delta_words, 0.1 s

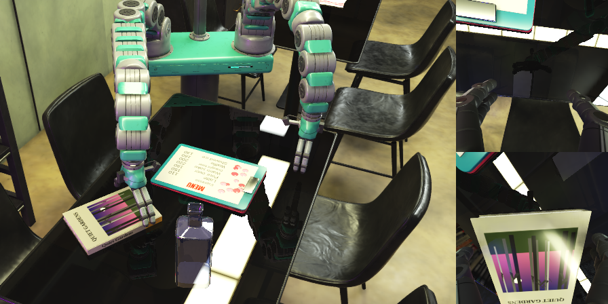R -212 1041 1060, -5 100 -6, 60 -1 -80, 126, tips 0 -96 131, 12 94 134, -12 95 133. L 299 973 1244, 0 100 0, 30 0 96, 113, tips 0 66 145, 12 -64 147, -12 -65 147. Camera 1065, 4 62 79, 100 -6 0

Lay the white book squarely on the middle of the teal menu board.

R right 1 down 13 away 1 tipaway 0 close 1t500512509i500489507m500488508 L right 0 open 1t500500500i500500500m500500500
